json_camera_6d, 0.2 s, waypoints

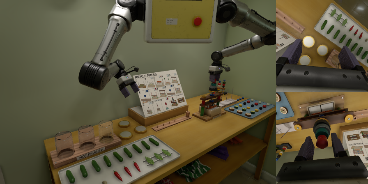R 569 -92 1289, 0 95 31, -83 17 -53, 45. L -36 1 1016, 52 85 -6, -50 25 -83, 94. Base. Camera 594, 0 -95 -31
{"right": {"position": [0.569, -0.092, 1.289], "rotation": [0.558, 0.257, -0.789, -0.830, 0.172, -0.531], "gripper": 0.045}, "left": {"position": [-0.036, 0.001, 1.016], "rotation": [0.689, -0.465, -0.556, -0.503, 0.246, -0.828], "gripper": 0.094}, "base": [0.000, 0.000, 0.000]}

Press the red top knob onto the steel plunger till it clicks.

{"right": {"position": [0.569, -0.092, 1.289], "rotation": [0.558, 0.257, -0.789, -0.830, 0.171, -0.531], "gripper": 0.046}, "left": {"position": [-0.036, 0.001, 1.016], "rotation": [0.689, -0.465, -0.556, -0.503, 0.246, -0.828], "gripper": 0.094}, "base": [0.000, 0.000, 0.000]}
